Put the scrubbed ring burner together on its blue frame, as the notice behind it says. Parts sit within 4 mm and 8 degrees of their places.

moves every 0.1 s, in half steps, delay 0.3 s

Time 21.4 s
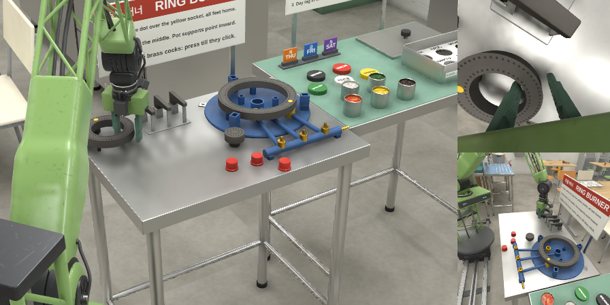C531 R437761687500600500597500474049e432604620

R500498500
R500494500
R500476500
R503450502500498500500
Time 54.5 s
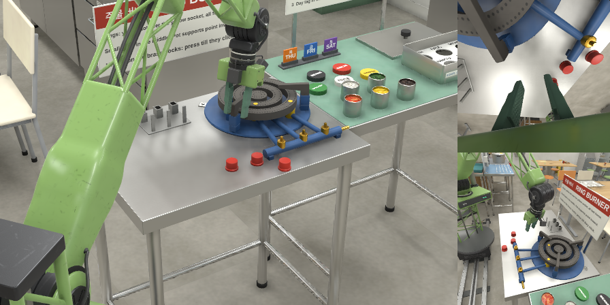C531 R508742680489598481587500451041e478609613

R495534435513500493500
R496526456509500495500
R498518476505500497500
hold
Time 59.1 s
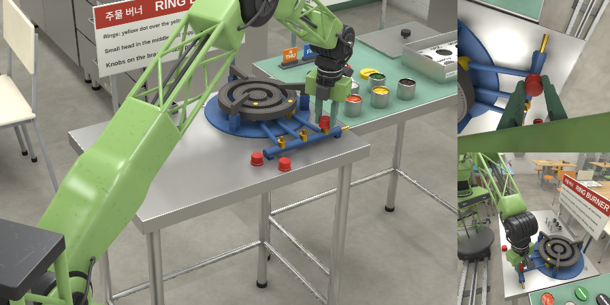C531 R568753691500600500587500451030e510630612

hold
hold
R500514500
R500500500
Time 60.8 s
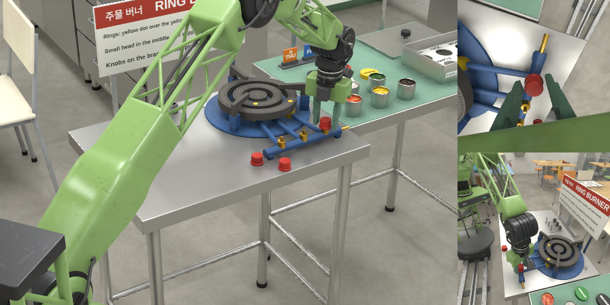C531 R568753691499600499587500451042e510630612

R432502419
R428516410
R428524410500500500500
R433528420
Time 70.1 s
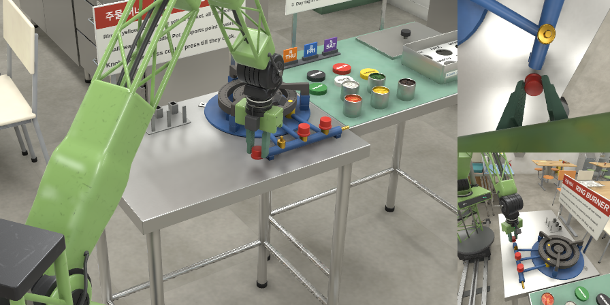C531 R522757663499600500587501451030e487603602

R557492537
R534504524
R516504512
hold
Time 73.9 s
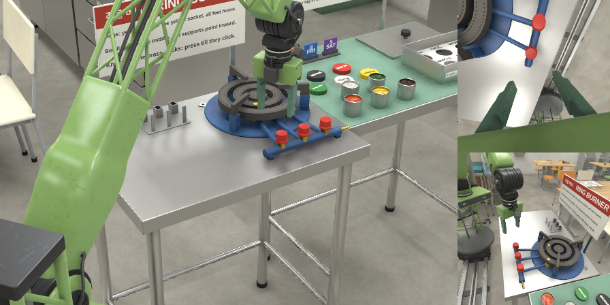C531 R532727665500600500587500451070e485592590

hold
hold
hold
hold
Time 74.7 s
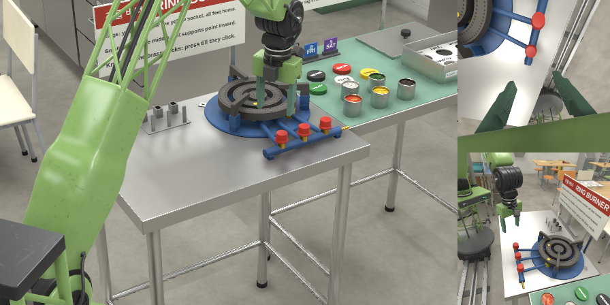C531 R532727665499600500587500451070e484591589

hold
hold
hold
hold
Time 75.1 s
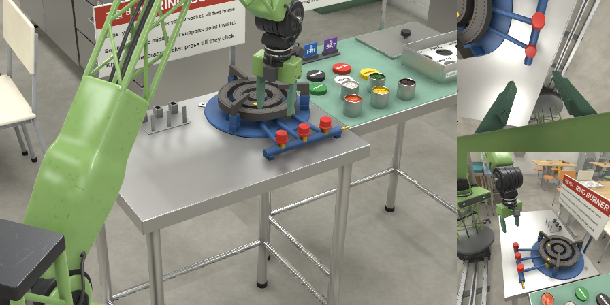C531 R532727665499600500587500451070e484591589

done
